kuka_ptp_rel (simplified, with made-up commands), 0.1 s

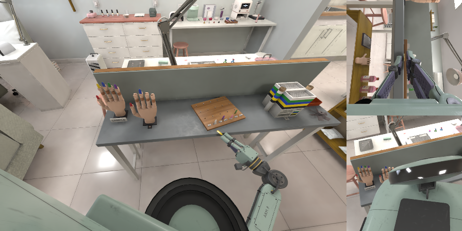R joints 117 33 -92 106 -59 75 -168, 638 -104 1, 53 85 0, 0 0 100, 10. Torso joints 618. Base. Camera 229 28 565, 62 23 -75, 35 -93 0

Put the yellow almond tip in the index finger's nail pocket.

PTP_REL {A1 -0.30, A2 -0.12, A3 -0.08, A4 0.10, A5 -0.23, A6 -0.39, A7 0.09}
